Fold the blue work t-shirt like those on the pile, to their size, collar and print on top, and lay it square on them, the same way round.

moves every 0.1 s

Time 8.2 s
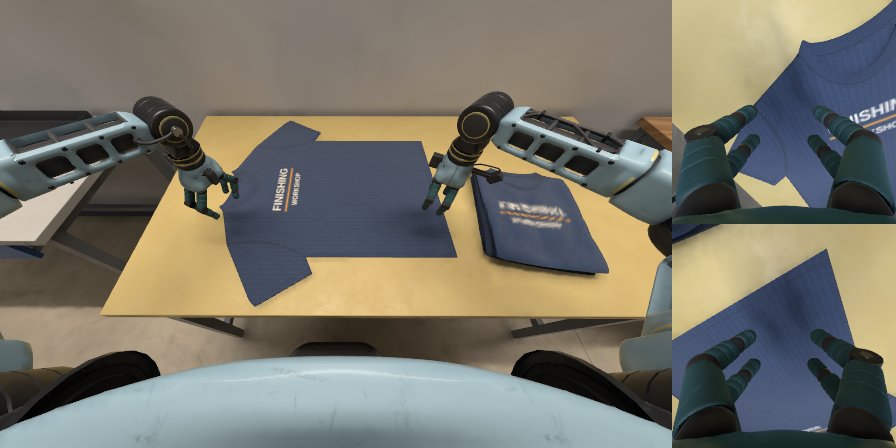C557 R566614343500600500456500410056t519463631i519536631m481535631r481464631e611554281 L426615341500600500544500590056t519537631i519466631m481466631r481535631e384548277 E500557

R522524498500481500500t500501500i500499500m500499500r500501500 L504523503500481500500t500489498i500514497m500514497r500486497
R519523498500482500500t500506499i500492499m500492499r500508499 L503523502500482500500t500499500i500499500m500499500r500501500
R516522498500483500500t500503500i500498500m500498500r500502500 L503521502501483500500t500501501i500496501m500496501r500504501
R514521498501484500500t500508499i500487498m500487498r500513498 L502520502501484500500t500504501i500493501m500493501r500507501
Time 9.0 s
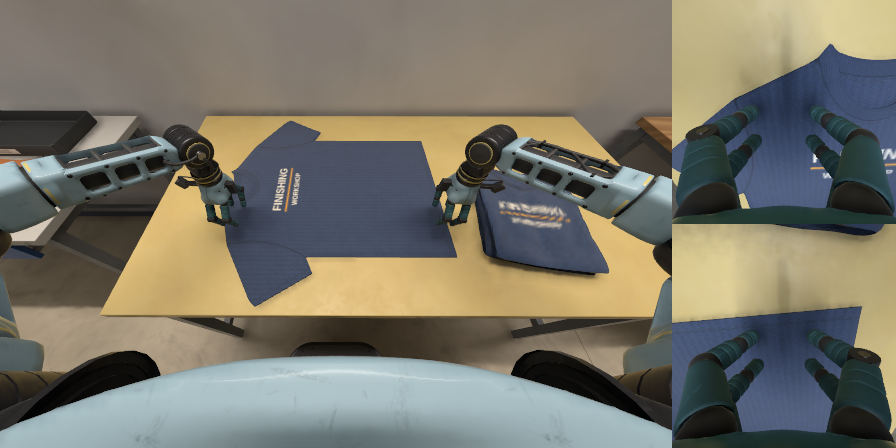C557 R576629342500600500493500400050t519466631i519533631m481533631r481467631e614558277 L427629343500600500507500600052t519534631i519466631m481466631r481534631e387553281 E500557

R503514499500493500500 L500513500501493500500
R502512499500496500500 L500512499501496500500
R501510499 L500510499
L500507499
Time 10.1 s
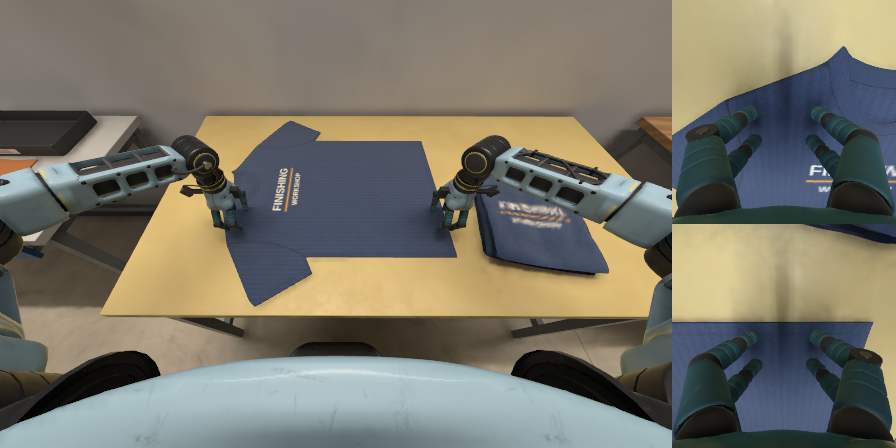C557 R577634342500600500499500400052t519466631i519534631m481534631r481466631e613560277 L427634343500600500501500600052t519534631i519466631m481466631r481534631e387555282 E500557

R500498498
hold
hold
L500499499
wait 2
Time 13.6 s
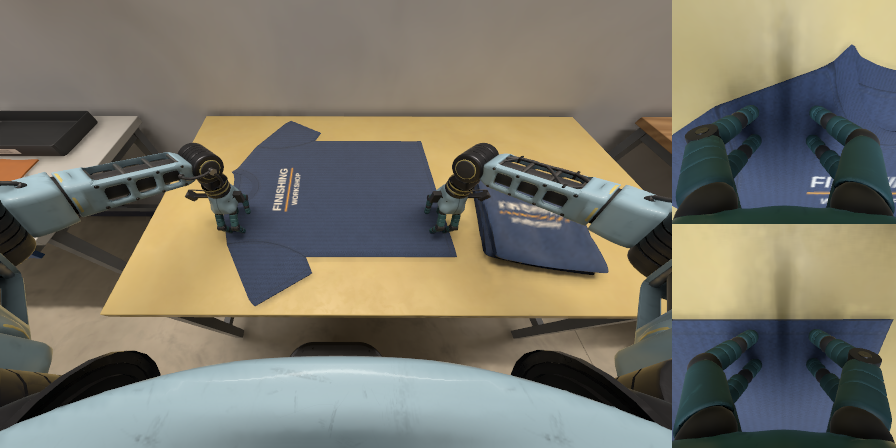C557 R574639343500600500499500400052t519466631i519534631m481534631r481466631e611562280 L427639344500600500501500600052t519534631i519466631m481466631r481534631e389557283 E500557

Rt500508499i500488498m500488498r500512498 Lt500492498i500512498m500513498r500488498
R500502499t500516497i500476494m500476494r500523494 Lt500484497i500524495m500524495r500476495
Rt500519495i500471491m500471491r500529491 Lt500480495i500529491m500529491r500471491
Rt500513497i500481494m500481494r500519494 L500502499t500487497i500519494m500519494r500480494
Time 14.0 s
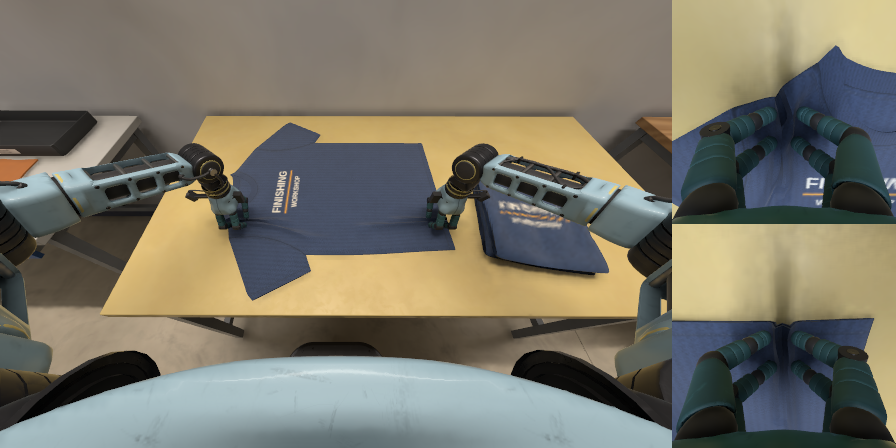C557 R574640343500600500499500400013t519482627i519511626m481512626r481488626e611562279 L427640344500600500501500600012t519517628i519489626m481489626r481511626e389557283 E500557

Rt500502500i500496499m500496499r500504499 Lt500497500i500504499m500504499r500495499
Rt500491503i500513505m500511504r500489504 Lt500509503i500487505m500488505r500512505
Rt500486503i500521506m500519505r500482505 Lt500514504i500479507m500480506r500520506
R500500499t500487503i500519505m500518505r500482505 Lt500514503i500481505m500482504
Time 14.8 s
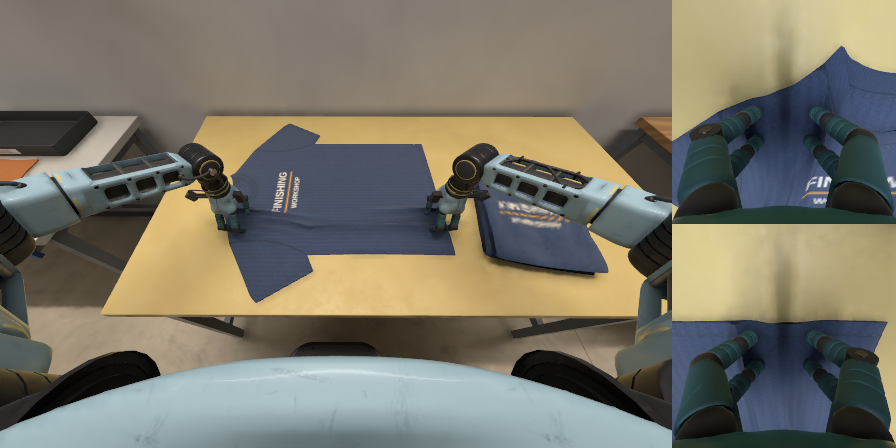C557 R574639343500600500499500400048t519466631i519530631m481531631r481470631e611562280 L427639344500600500501500600047t519533631i519470631m481469631r481532631e389557283 E500557

R500503499t500510498i500486497m500486497r500514497 Lt500491498i500514497m500513498r500486497
Rt500522494i500469490m500469490r500531490 Lt500478494i500531489m500531490r500469490
Rt500530489i500457479m500457479r500542479 Lt500469488i500543478m500543479r500456478
Rt500523491i500468484m500468484r500531484 Lt500477491i500532484m500532484r500468484
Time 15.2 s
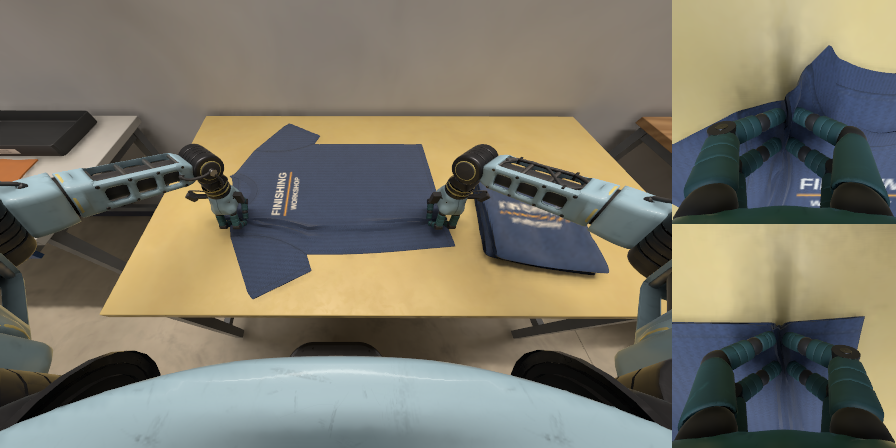C557 R574640343500600500499500400004t519486626i519506624m481510625r481490626e611562279 L427640343500600500501500600003t519514626i519495623m481491625r481509625e389557283 E500557

Rt500510498i500487496m500483494r500517493 Lt500490498i500512496m500515495r500485495
R500500498t500504501i500495500m500491498r500509498 L500500498t500496501i500504501m500507499r500493499
R500501499t500501502i500499502m500496500r500505500 L500501499t500498502i500501502m500503501r500497501
Ri500501501m500497500r500504500 L500502499t500499501i500500502m500501501r500498501
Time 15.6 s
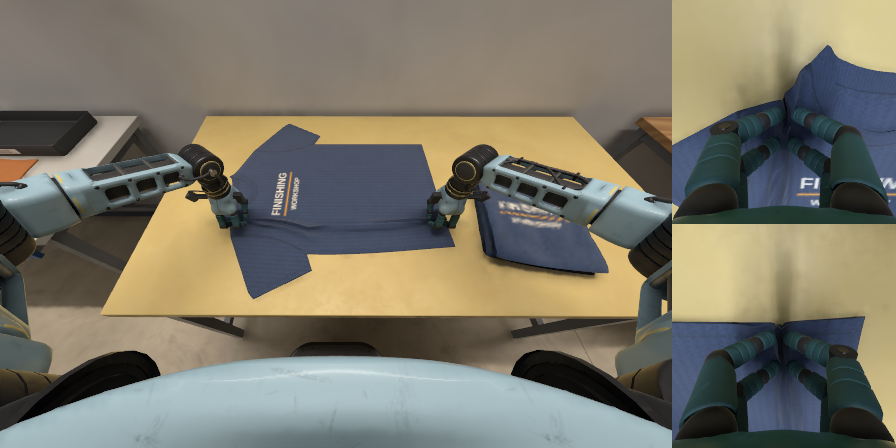C557 R574640343500600501499501400006t519485628i519507627m481510628r481489628e612562279 L427640344500600500501500600005t519514629i519493627m481491628r481509627e389557283 E500557

R500503500t500500501i500502502m500499501r500502501 Lt500500501i500498502m500500501r500500501
Rt500499501i500503502m500500501r500500501 L500503499t500501501i500498502m500499501r500501502
R500503499t500498501i500503502m500501501r500499501 Li500498502m500498502r500502502
R500503499t500498501m500501501 Lt500502501i500498501
Rt500496502i500505502m500504502r500496502 Lt500504502i500495502m500495502r500505502
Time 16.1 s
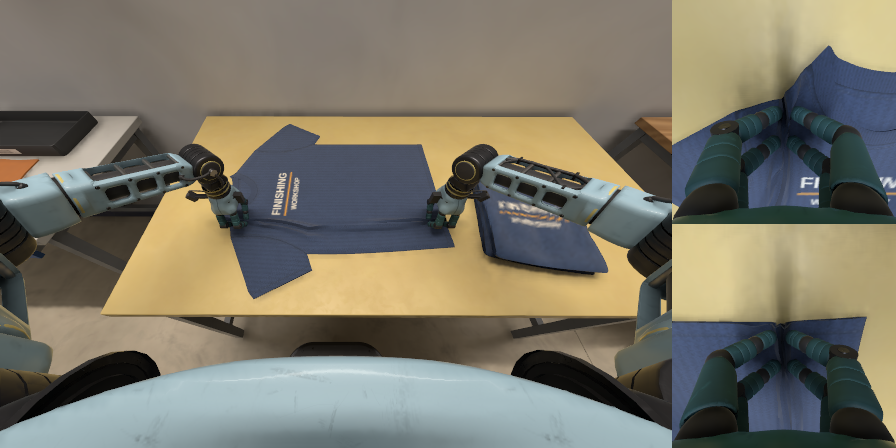C557 R574640343500600501499501400009t519485629i519509629m481511629r481489629e611562280 L427640344500600501501499600008t519514629i519491629m481489629r481510629e389557284 E500557

Rt500493502i500511502m500509502r500491502 L500503500t500508502i500489502m500490502r500510502
R500503500t500491502i500514502m500513502r500487502 Lt500510502i500486502m500486502r500514502
R500503500t500491501i500514502m500513502r500487501 L500503500t500510501i500486501m500487501r500513501
R500503500t500492501i500512501m500512501r500489501 Lt500508501i500488501m500488501r500511501
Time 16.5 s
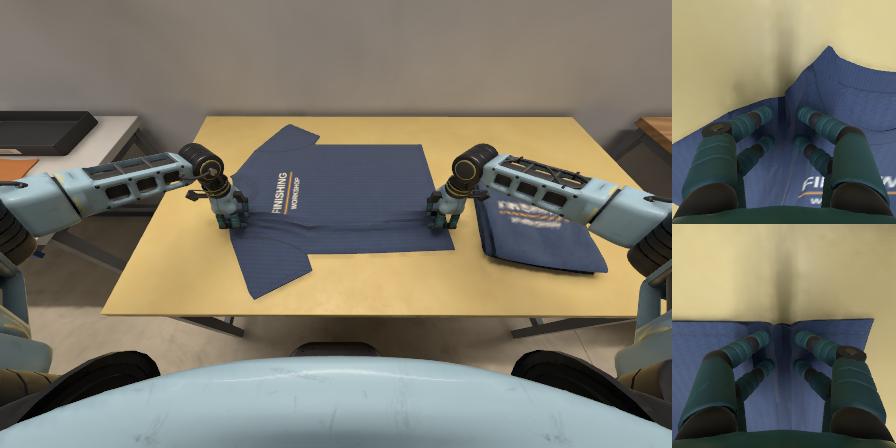C557 R574639344500600501499501400025t519478631i519519630m481520630r481480631e611562280 L427639344500600500501500600025t519522631i519480630m481480630r481520630e389557284 E500557

R500503499i500510501m500510501r500491501 L500503499t500506501i500490501m500491501r500509501
Rt500496501i500509501m500508501 Lt500505501m500493501r500507501
R500502499t500499500i500503501m500503501r500498500 Lt500502501i500497501m500497501r500503501
Rt500511497i500484496m500484496r500516496 L500502499t500490497i500516496m500515496r500484496
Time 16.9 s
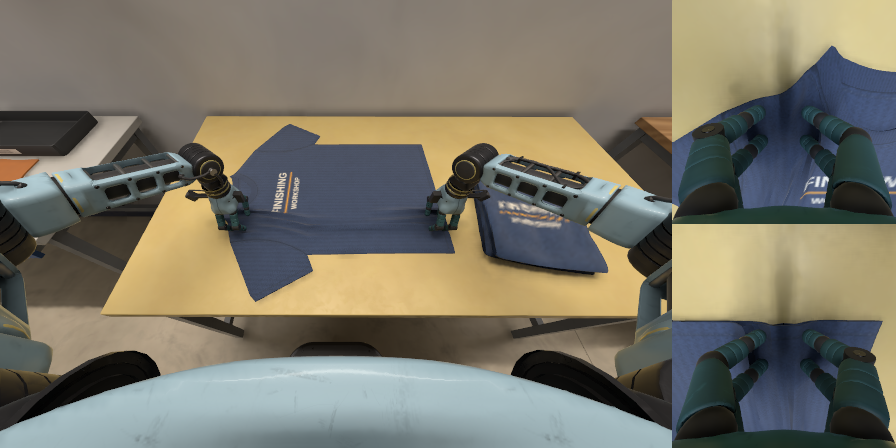C557 R574639343500600501499501400037t519474631i519527631m481527631r481473631e611562280 L427639344500600500501500600037t519526631i519473631m481474631r481527631e389557284 E500557

Rt500522492i500466487m500467487r500533487 Lt500478492i500533487m500532487r500467487
Rt500530485i500456474m500456474r500544474 Lt500470486i500544475m500544475r500456475
R500501499t500521491i500470483m500470483r500530483 L500501499t500479491i500530483m500530483r500470483
R500500498t500512496i500482491m500480490r500520490 L500501498t500488496i500517492m500519491r500482491
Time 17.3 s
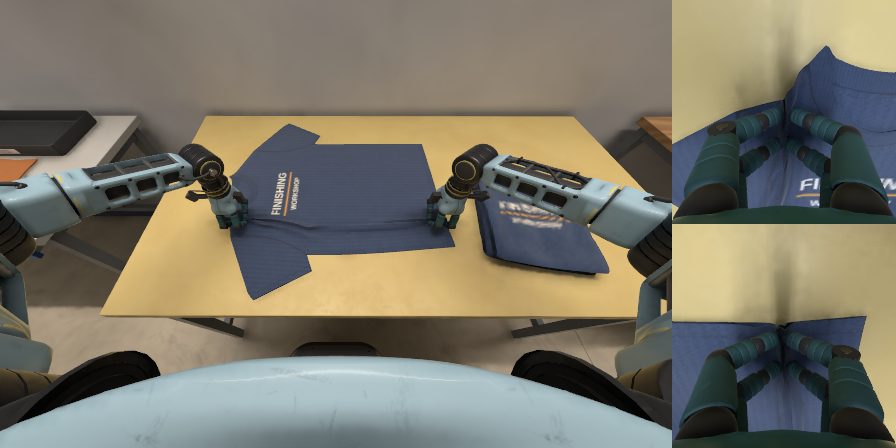C557 R574640343500600500499500400003t519488626i519508626m481510626r481491626e611562279 L427640343500600500501500600003t518511626i519493625m481491626r481508626e389557283 E500557

R500501498t500506499i500490497m500488496r500511496 Lt500493499i500509498m500510497r500490497
Rt500503501i500495500m500493499r500506499 Lt500497500i500504499m500505499r500495499
R500502499t500501501i500498500m500496500r500504500 Lt500499501i500502501m500502501r500497501
Rt500500501i500500501m500498500r500502500 L500503499t500500501i500500501m500500501r500500501
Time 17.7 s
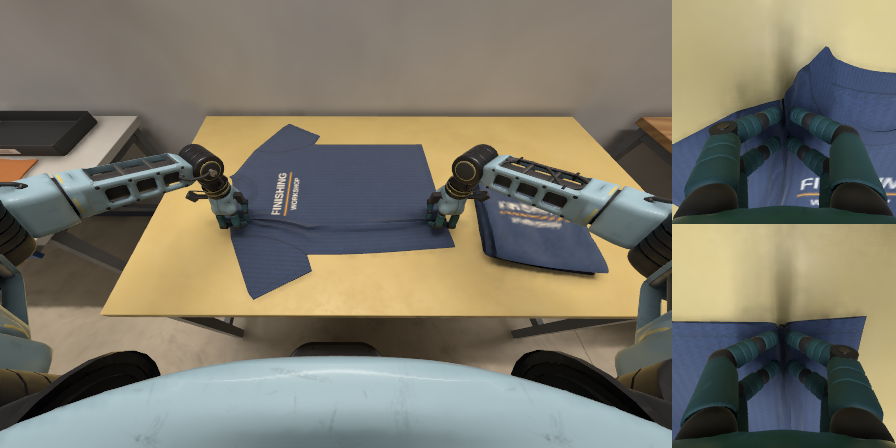C557 R574640343500600501499501400005t519488629i519509628m481511628r481489628e611562279 L427640344500600500501500600004t518512628i519491627m481491628r481509627e389557283 E500557

Rt500500501i500501501m500499501r500501501 L500503500t500501501i500498501m500499501r500501501
Rt500499501i500502501m500501501r500500501 L500503500t500501501i500498501m500498501r500502501
Ri500502501r500499501 Li500498501
Rt500498501i500504501m500503501r500498501 Lt500503502i500497502m500496502r500504502
Rt500495501i500506501m500505501r500495501 Lt500505502i500494502m500494502r500507502
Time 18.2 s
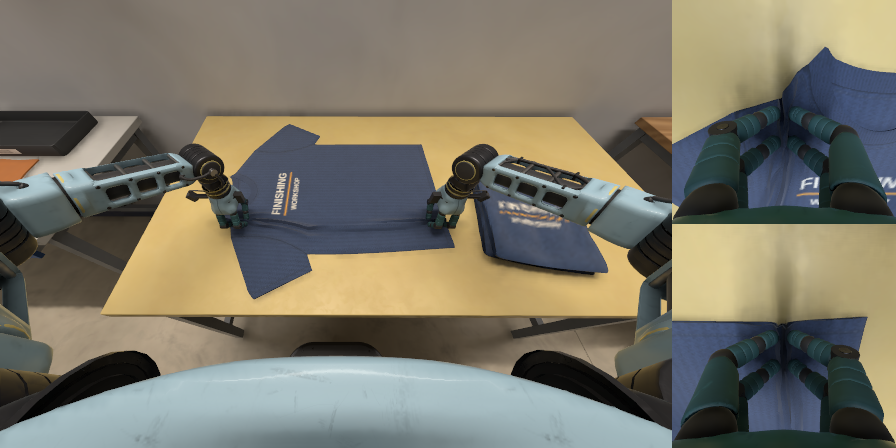C557 R574640343500600501499501400008t519487630i519511629m481512629r481488629e611562280 L427640344500600500501500600007t518512629i519489629m481489629r481510629e389557284 E500557

R500503500t500494502i500508502m500507502r500493502 Lt500507502i500492502m500492502r500509502
Rt500494502i500508502m500507502r500493502 L500503499t500507502m500492502r500508502
R500502500t500495501i500507502m500507502r500493501 Lt500507502i500493502m500492502r500507502
Rt500497501i500504502m500505502r500496501 L499503499t500504501i500496501m500495502r500504502
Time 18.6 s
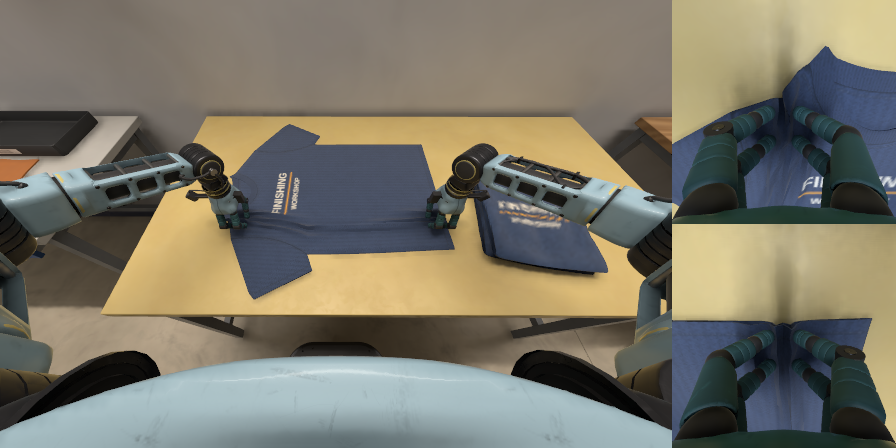C557 R574639343500600501499501400019t519482631i519517630m481517630r481482630e611562280 L428639344500600500501500600018t518517631i519483631m481483630r481517630e389557284 E500557

Ri500503502r500497501 L499503500t500504501i500497501
Rt500503499i500496499m500496499r500505499 Lt500498499i500504499m500503499r500497499
Rt500510497i500487495m500486495r500515495 Lt500492497i500512496m500511496r500489496
Rt500515494i500479491m500479491r500522491 L500502499t500487496i500519493m500518493r500482493
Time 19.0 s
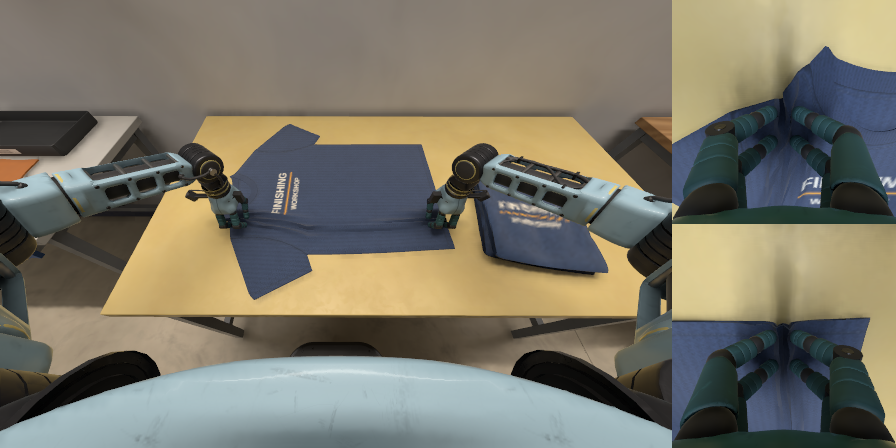C557 R574640343500600500499500400008t519487629i519511629m481511629r481489629e611562280 L427639344500600500501500600009t518513629i519488629m481488629r481512629e389557283 E500557

Rt500511496i500485493m500484493r500516493 L500502499t500488496i500518493m500517493r500483493
Rt500506498i500491497m500489496r500511496 Lt500490497i500515493m500514494r500486494
Rt500505499m500490497r500510497 Li500513494m500513495r500488495
Ri500493498m500491497r500509497 L500502499t500493498i500510496m500510497r500491497
Rt500505499m500492497r500508497 Lt500496499i500507498m500506498r500494498
R500502499t500503499i500496499m500494498r500506498 Lt500498500i500504499m500503499r500497499
Rt500502500i500498500m500497499r500504499 L500503499t500499500i500502500m500501500r500499500
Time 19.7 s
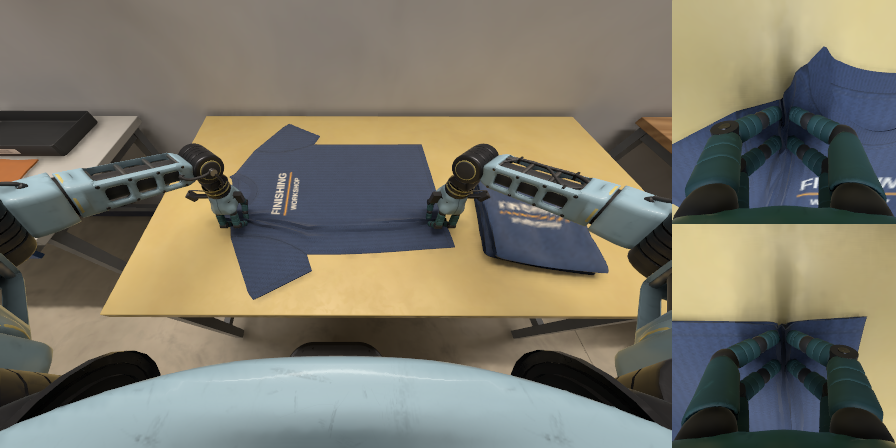C557 R574640343500600501499501400006t519488630i519510629m481511629r481489629e611562280 L427640344500600500501500600004t518511629i519490629m481491629r481509629e389557283 E500557

R500503499i500497499m500495499r500505499 Lt500498500i500503499m500502500r500498500
Rt500507498i500490496m500489496r500512496 L500503499t500494498i500509496m500508497r500492497
Rt500513494i500481491m500480490r500520490 Lt500490496i500515493m500514494r500486494
R500502499t500521488i500471481m500469480r500531480 Lt500483491i500526484m500524485r500475485
Rt500524486i500467477m500465476r500535476 L500502499t500477486i500533476m500532477r500468477
Rt500525485i500465474m500463473r500537473 Lt500475485i500535473m500534474r500466474
R500503499t500526484i500465473m500463472r500537472 Li500536473m500535474r500465474
L500503499r500465473
R500502499i500465473
L500502499m500535473
hold
hold
L500503499
R500503499
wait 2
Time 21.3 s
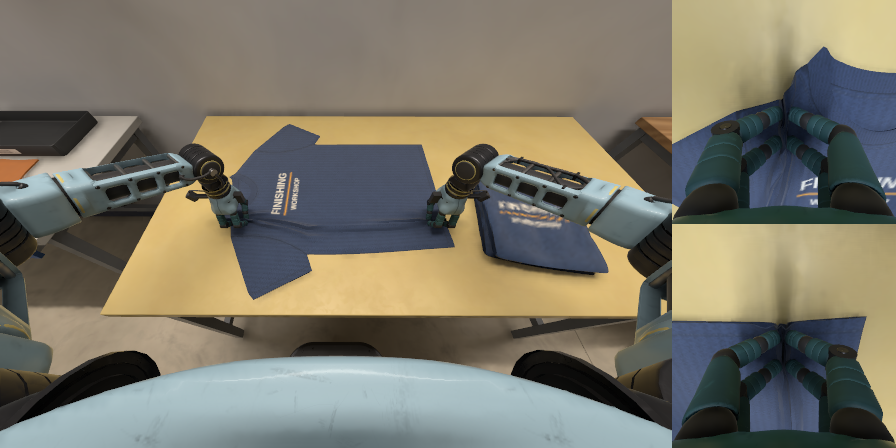C557 R574640343500600501499501400003t518490629i519509629m481509629r481491629e611562280 L427640344500600500501500600002t518510629i519492629m481492628r481508629e389557283 E500557

R500499499 L500499499
R501495499 L500495499
R501490499 L499490499
R501485498 L499485498
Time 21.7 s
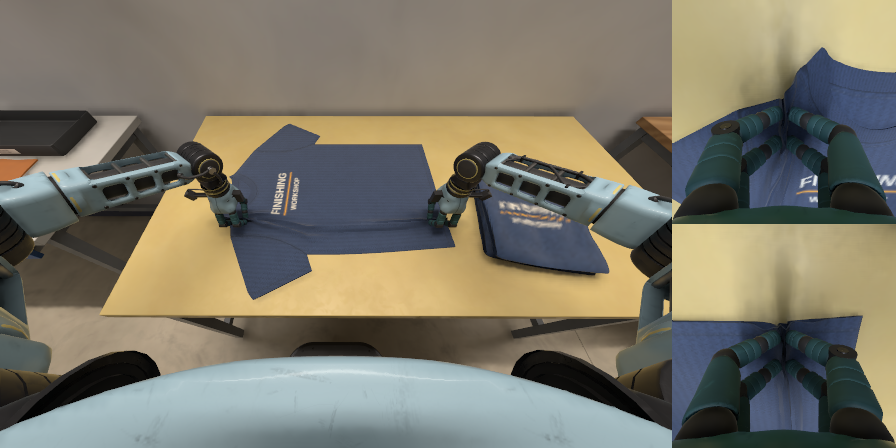C557 R574638343500600500499500400003t518490629i519509629m481509629r481491629e612562279 L427638343500600500501500600002t518510629i519492629m481492629r481508629e388557282 E500557

R500481498 L499481497
R500479498 L500479498
R500477498 L500477498
R501476498t500525485 L500476499
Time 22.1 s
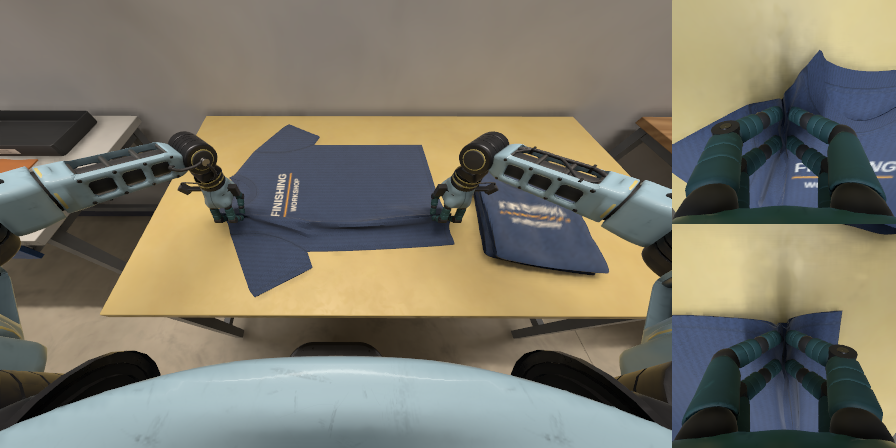C557 R574631342500600501499501400003t518490629i519509629m481508629r481491629e613560278 L427631343500600500501500600002t518510629i519492629m481492628r481508629e387555281 E500557

R501475498 L499475499
R501474498 L499474498
R500474498499500500500 L499474498
R501474498 L500474498
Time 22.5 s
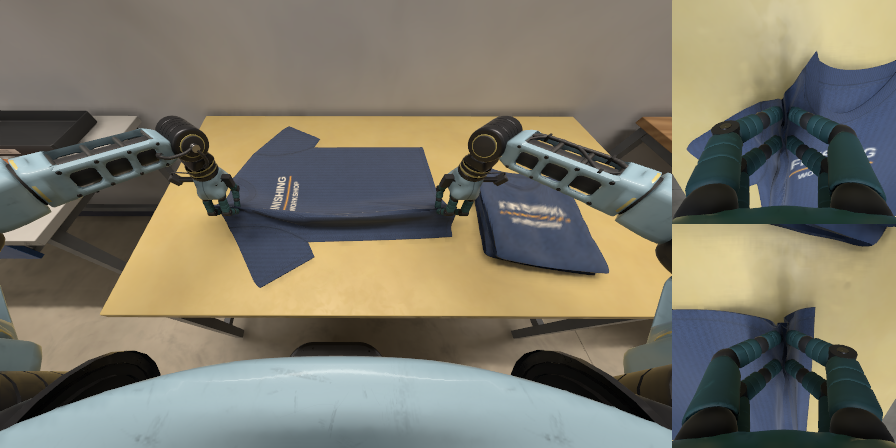C557 R575622342500600500499500400003t518490629i519509629m481508629r481490629e614557277 L427623343500600500501500600002t518510629i519492629m481492629r481508629e386552280 E500557

R501476498 L499476498499500500500
R501477498 L500477498
R500479498 L500479498
R500481498 L500481499
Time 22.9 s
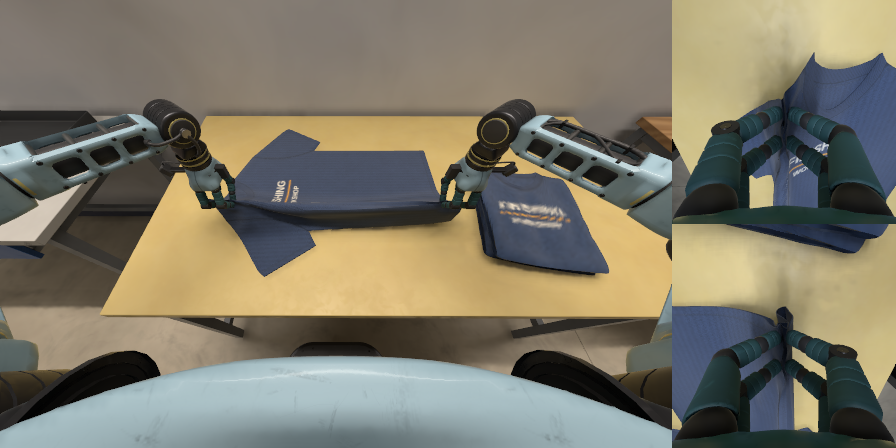C557 R575615342500600500499500400003t518490629i519509629m481508629r481490629e615555276 L427615342500600500501500600002t518510629i519492629m481492629r481508629e385550279 E500557

R500484499 L500484499
R500487499 L499487499
R500492499
L500495499
